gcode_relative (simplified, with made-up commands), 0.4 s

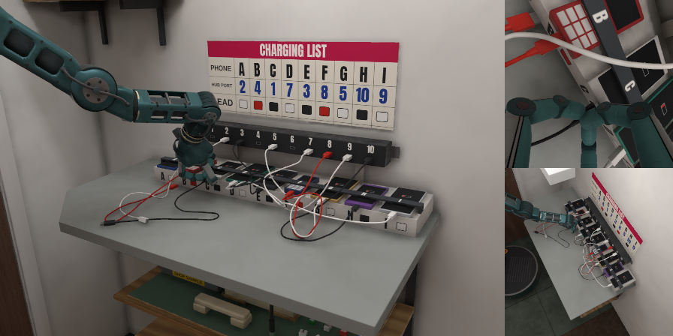R 626 89 50, 41 26 -87, 82 -52 23, 5, tips 0 -14 136, -2 -1 130, -14 8 137. Base. Camera 146 -1018 491, 46 82 -33, 87 -50 -3

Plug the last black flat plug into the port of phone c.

G91 G1 X-0.5 Y-0.3 Z3.0 A6.2 B-11.7 C-0.7 S0.0
